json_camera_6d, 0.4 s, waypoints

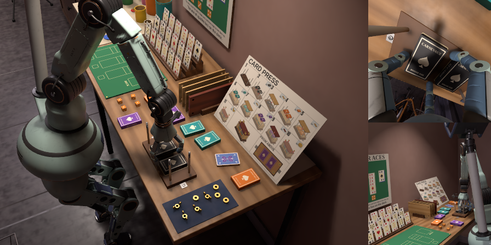R -76 101 1366, -2 67 74, 44 67 -60, 92, tips 0 -54 147, 47 27 146, -47 27 146. Base. Camera 1079, 0 -71 -71
{"arm": {"position": [-0.076, 0.101, 1.366], "rotation": [0.896, -0.319, 0.308, 0.443, 0.671, -0.595], "gripper": 0.092, "thumb": [0.000, -0.054, 0.147], "index": [0.047, 0.027, 0.146], "middle": [-0.047, 0.027, 0.146]}, "base": [0.000, 0.000, 0.000]}

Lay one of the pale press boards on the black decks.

{"arm": {"position": [-0.076, 0.089, 1.354], "rotation": [0.897, -0.318, 0.307, 0.442, 0.671, -0.596], "gripper": 0.092, "thumb": [0.000, -0.054, 0.147], "index": [0.047, 0.027, 0.146], "middle": [-0.047, 0.027, 0.146]}, "base": [0.000, 0.000, 0.000]}
